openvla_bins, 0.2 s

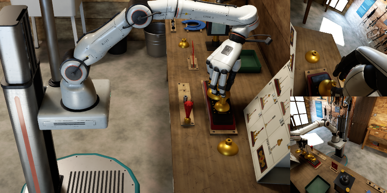R 316 -26 1599, 1 83 56, -70 41 -59, 29, tips 19 41 176, 34 90 177, 8 93 178, -14 60 82, -31 59 74. Base. Camera 1040, -1 -82 -57

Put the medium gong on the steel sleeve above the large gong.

128 123 121 128 110 116 65 128 128 128 128 128 128 129 127 128 128 127 129 129 127 131 128 128 128
